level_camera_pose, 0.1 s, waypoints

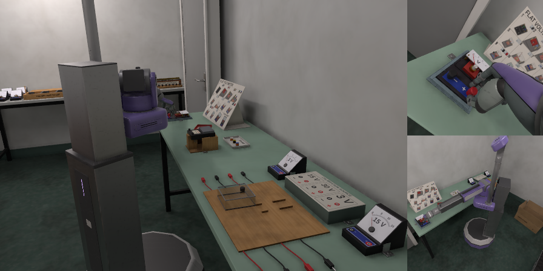R -269 559 2255, 0 100 -1, 93 0 36, 19, tips 16 31 122, 24 65 123, 6 65 124, -8 29 65, -17 31 57. Base. Camera 606, -1 31 95, 100 4 0
R433640814500600499593500536019t500500500i500500500m500500500r500500500l500500500 B500500500

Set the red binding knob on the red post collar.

R433640814501600500579499561023t500498500i500503499m500503500r500500502l500500502 B499500500
